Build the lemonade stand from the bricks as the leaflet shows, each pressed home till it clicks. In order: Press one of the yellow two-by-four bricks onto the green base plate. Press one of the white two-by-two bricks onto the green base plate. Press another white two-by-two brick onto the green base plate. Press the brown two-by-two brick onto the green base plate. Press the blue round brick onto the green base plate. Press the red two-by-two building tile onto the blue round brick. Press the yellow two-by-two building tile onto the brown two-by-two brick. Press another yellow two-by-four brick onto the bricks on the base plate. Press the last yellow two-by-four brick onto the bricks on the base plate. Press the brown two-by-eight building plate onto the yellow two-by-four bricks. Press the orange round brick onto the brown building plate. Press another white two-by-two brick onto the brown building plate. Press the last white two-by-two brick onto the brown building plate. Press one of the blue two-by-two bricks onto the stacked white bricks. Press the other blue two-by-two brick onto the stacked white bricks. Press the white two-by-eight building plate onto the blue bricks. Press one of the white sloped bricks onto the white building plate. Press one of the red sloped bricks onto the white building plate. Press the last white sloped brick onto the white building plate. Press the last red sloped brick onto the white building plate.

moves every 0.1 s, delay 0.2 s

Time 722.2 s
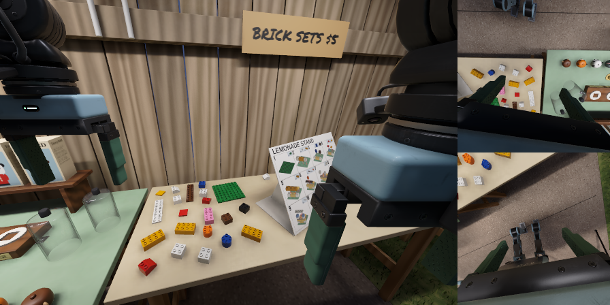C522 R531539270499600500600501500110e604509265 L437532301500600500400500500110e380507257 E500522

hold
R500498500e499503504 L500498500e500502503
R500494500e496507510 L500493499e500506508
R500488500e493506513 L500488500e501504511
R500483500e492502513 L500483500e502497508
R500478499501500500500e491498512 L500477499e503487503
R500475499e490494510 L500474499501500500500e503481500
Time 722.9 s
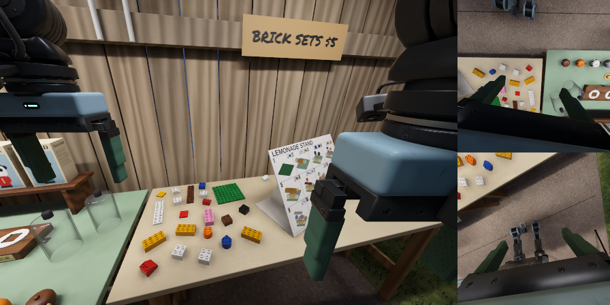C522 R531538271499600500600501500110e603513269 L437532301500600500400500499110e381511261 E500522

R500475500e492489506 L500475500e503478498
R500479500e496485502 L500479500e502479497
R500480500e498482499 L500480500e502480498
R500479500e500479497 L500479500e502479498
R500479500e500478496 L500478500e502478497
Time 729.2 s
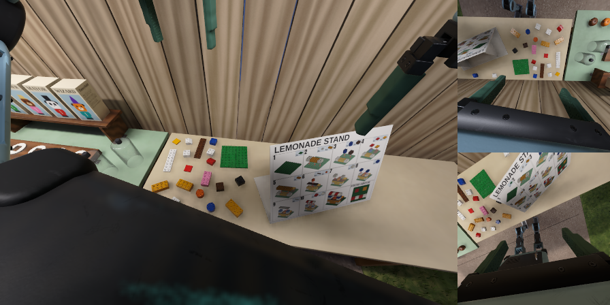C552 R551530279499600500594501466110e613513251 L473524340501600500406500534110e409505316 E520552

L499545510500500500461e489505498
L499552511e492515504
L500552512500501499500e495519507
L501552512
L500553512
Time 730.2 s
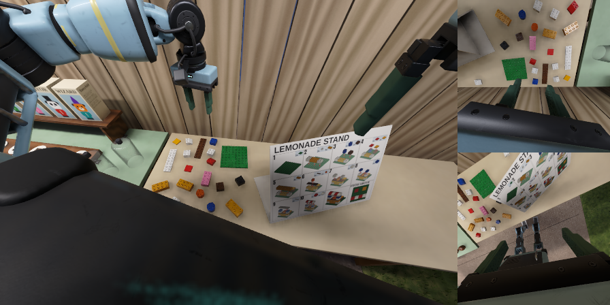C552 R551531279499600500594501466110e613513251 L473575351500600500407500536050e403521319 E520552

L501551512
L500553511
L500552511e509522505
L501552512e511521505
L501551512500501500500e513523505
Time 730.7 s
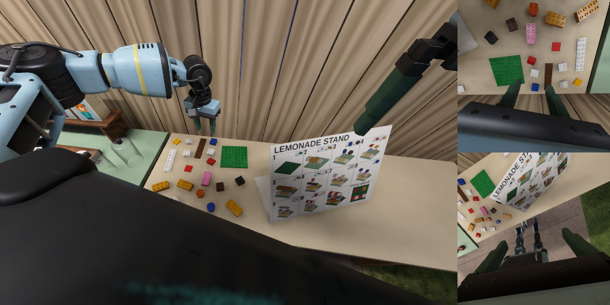C552 R551531279499600500594501466110e613513251 L473601357500600499407500537050e407534323 E520552

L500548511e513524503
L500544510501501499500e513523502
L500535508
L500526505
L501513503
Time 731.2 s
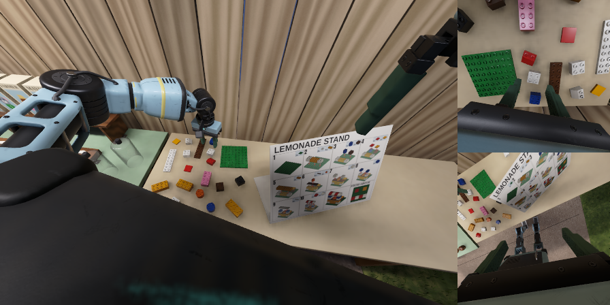C552 R551530279500600500594501466110e613512250 L473631363500600499408500538050e414546325 E520552

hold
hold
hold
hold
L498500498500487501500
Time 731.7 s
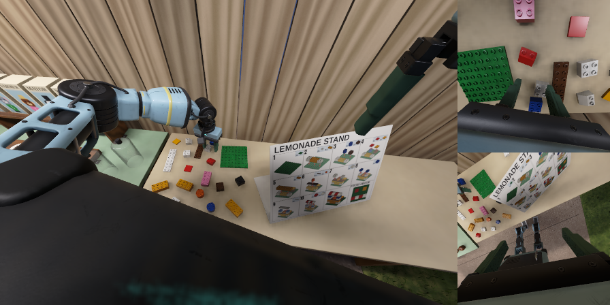C552 R551531279499600500594501466110e613513250 L473638365500600500408500539050e416550325 E520552

L496499495500473501500
L494499493500467500500
L494499493500466500500
L494499493500467500500
L494499493500467500500
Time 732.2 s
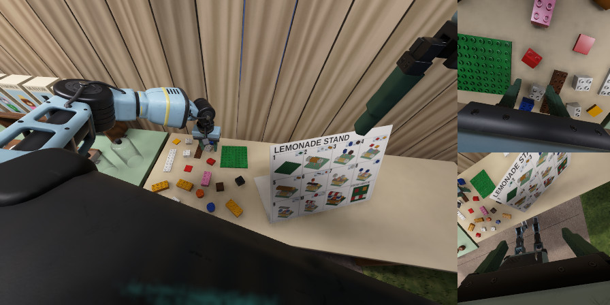C552 R551531279499600500594501466110e613513250 L472638363500600500400500507050e414550324 E520552

L494499493500467500500e493496499
L495499493500467501500
L496499494500467501500
L496500496500470500500
L498500498500481500500
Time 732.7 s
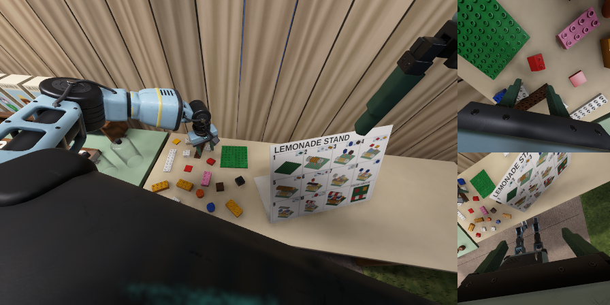C552 R551530279499600500594501466110e613513250 L469637359499600500416500446050e410549323 E520552

L499500499
hold
L500500500
B500500499
B501503489
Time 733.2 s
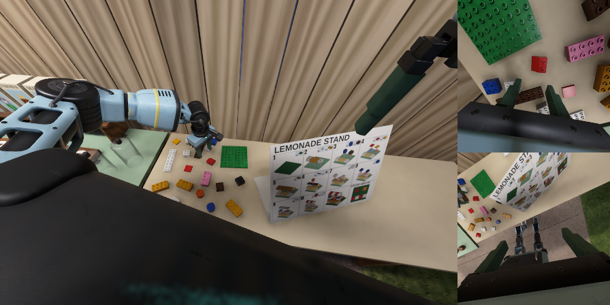C552 R551530279499600500594501466110e613513250 L468637358499600500435499424050e408549323 E520552

B503506472
B504509459
B504509457
B504507468
B502503486
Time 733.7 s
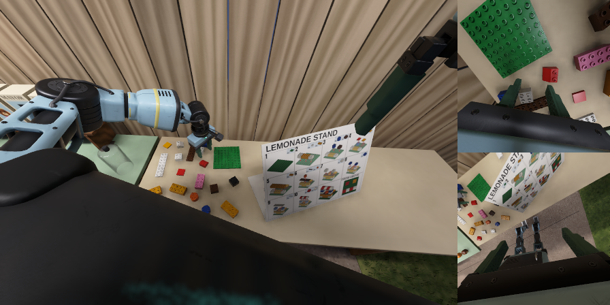C552 R551530279499600500594501466110e613513252 L468637358499600500434499424050e407549321 E520552

hold
hold
hold
hold
L499500499500499500500
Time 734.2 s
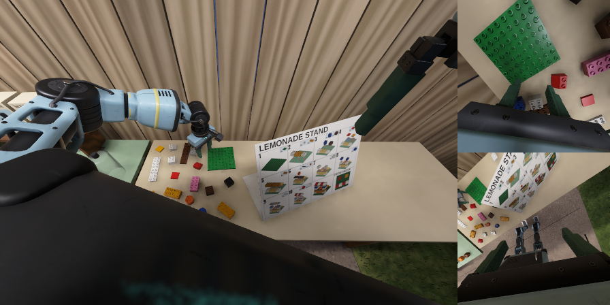C552 R551530279499600500594501466110e613513251 L468637358499600500434499424050e408549323 E520552

L494500490500496500500
L487500479500492500500
L480500469500490500500
L475500462500490500500
L473500457500490500500
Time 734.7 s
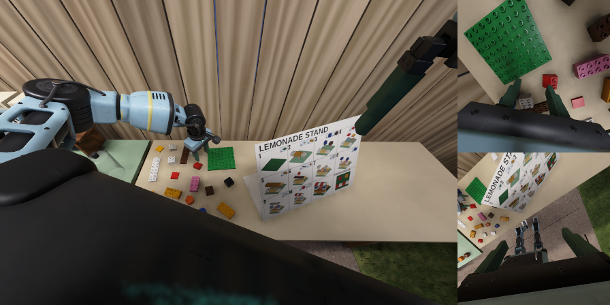C552 R551530279499600500594501466110e613513250 L464637351499600500441500419050e404548321 E520552

L473500456499490500500
L473500456499490500500e467497479
L473501456500490500500e468497477
L475500459500490500500
L476500462499489500500
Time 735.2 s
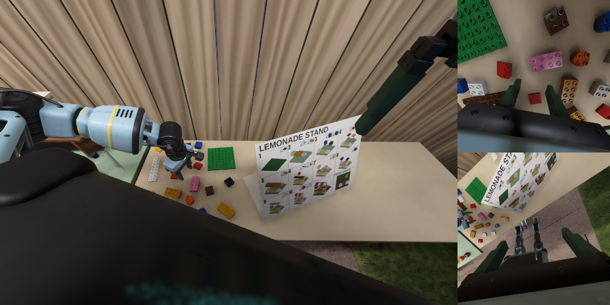C552 R551530279499600500594501466110e613513250 L451636330500600500456500410050e385547311 E520552

L481500471499490500500
L487501479499491500500
L494501489500494500500
hold
L500500500
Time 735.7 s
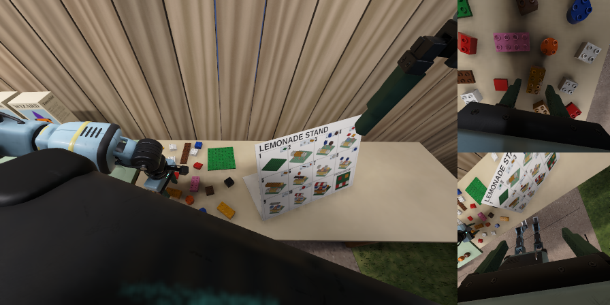C552 R551530279499600500594501466110e613513250 L439636312500600500475500403050e372547299 E520552

hold
L500501500
L499510501
L499519501
L500518500
L500513500
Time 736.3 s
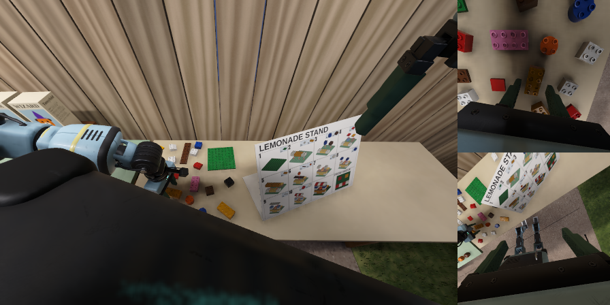C552 R551530279499600500594501466110e613513251 L439640312500600500476500403050e372548299 E520552

L500507500500500500500
hold
hold
L500500500500500500460
L500500500500500500460
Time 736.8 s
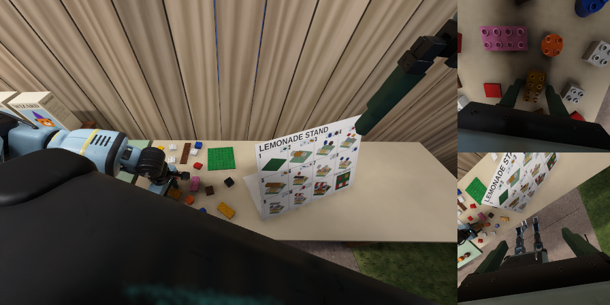C552 R551530279499600500594501466110e613513250 L439644311500600500476500403050e373550301 E520552

L500500500500500500460
L500500500500500500469
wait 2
L503489504
L507478509500499500500e502491503
L517478520500496500500e513490514
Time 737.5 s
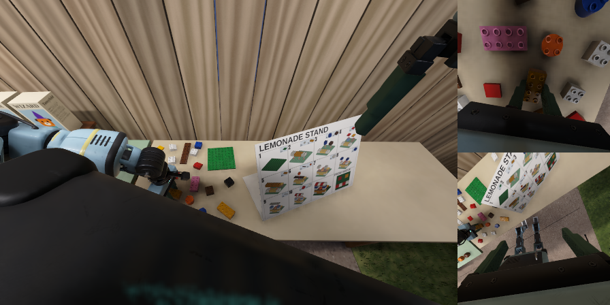C552 R551530279499600500594501466110e613513250 L439644311500600500476500403031e373550301 E520552

L528484531500494501500
L534492539499493501500
L536498541500493500500
L536500541501494500500
L535500540501494500500e539500523
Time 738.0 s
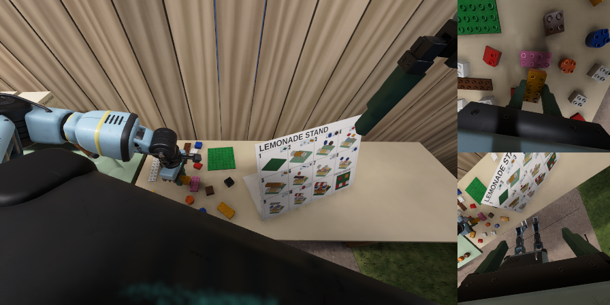C552 R551530279500600500594501466110e613513250 L450635324499600499483499401031e383547310 E520552

L536500541500493499500
L536500541500493499500
L535502540501494500500
L534503539501494500500
L530504535501494500500
